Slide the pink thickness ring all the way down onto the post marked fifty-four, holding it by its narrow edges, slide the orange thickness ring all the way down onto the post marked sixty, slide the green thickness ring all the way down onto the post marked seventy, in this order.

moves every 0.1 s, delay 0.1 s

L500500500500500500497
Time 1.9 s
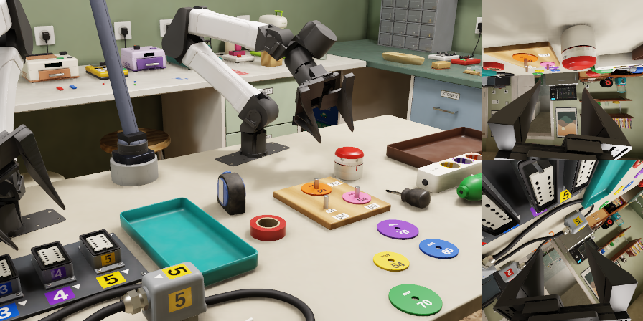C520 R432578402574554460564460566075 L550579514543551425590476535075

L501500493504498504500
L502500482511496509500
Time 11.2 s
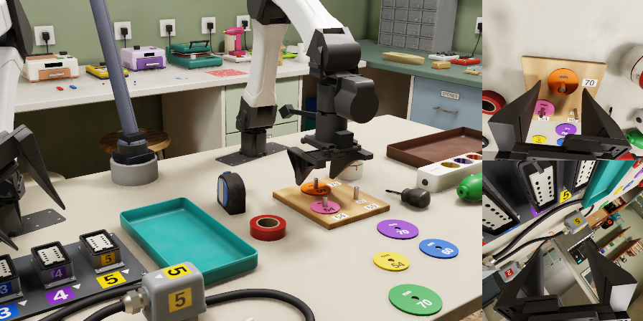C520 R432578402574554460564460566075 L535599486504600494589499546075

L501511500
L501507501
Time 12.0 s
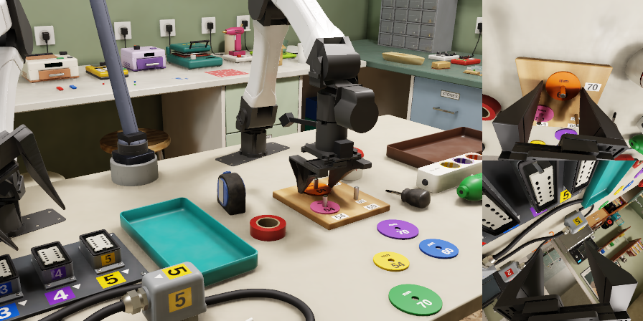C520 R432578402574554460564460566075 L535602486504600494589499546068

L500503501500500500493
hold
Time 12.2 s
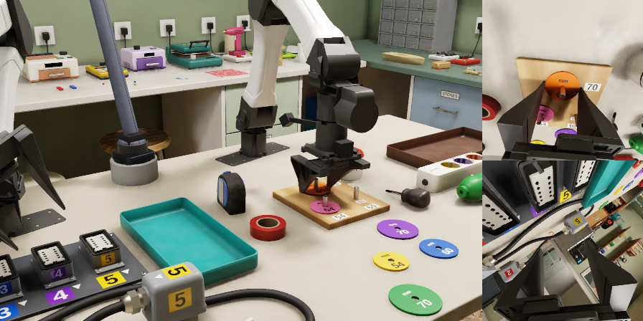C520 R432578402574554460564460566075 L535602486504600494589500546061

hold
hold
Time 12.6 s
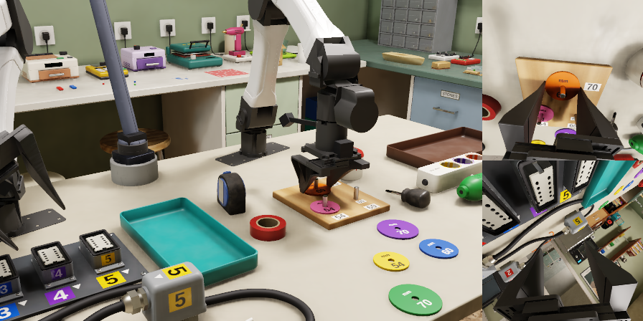C520 R432578402574554460564460566075 L535602486504600494589499546059

L501482500
L502477500500499500500
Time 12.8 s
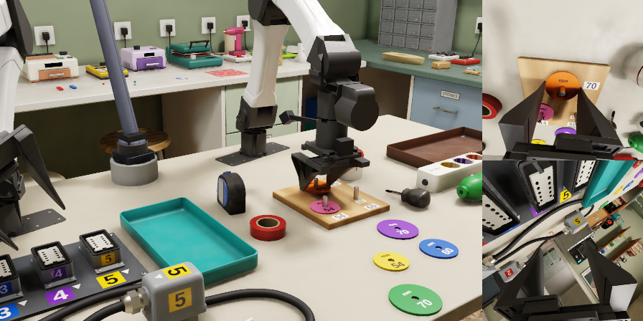C520 R432578402574554460564460566075 L535600486504600495589499546059

L506473496499498500500
L514470491499497500500
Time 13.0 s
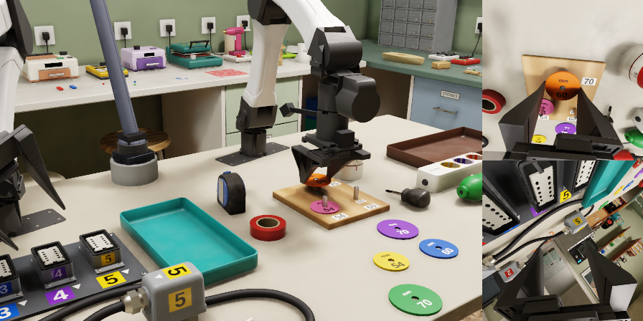C520 R432578402574554460564460566075 L535596486503600495589499546059

L525476485499496499500
L535489481500495500500
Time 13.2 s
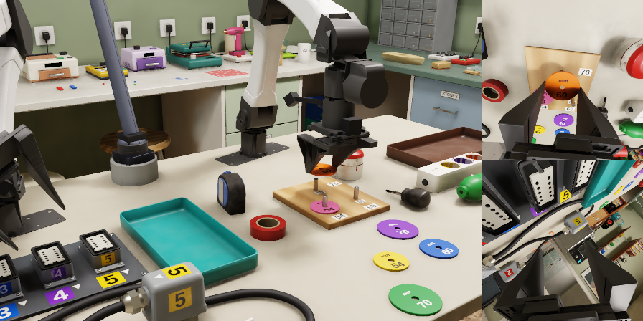C520 R432578402574554460564460566075 L539590484504600494588500548059

L536502481501494500500
L531509484501494500500
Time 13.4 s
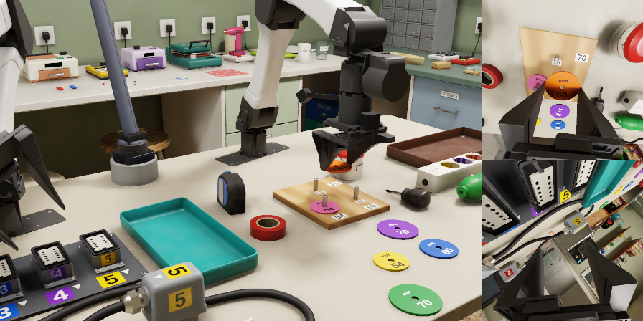C520 R432578402574554460564460566075 L546588480504600494586500551059

L520512488500496500500
L510512494500497501500
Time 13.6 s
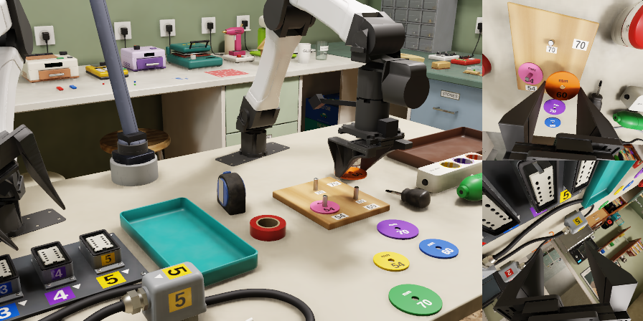C520 R432578402574554460564460566075 L551591476505600494584499554059

L504510498
hold
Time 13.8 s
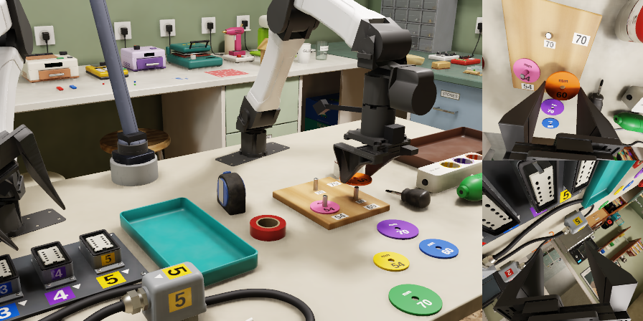C520 R432578402574554460564460566075 L553593475504600494583500556059

L501503500500499500500
L500502501
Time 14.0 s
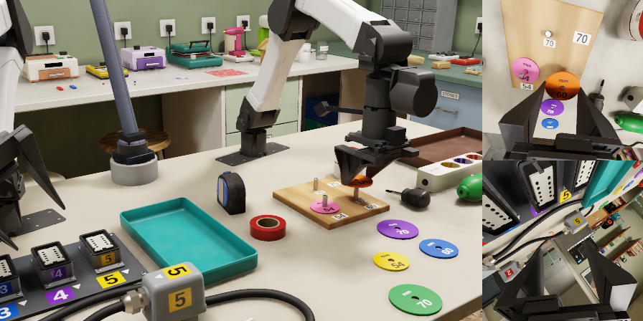C520 R432578402574554460564460566075 L553593475505600494583500556059

hold
L500503502
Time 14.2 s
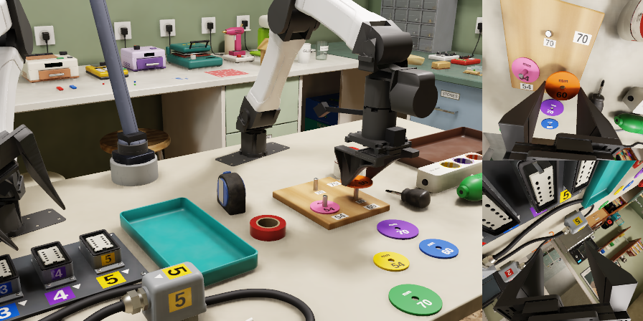C520 R432578402574554460564460566075 L553593475505600494583500556059

L502506502
L502507502
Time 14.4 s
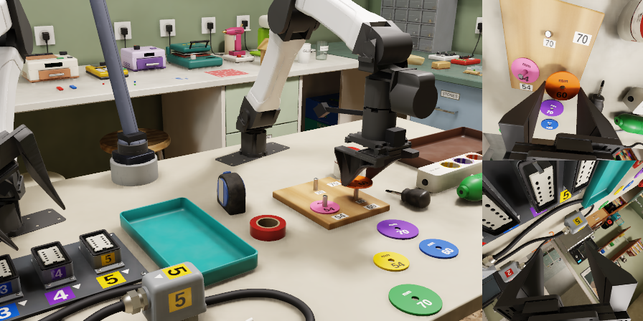C520 R432578402574554460564460566075 L553594475505600494583500556059

L501507501
L500507501
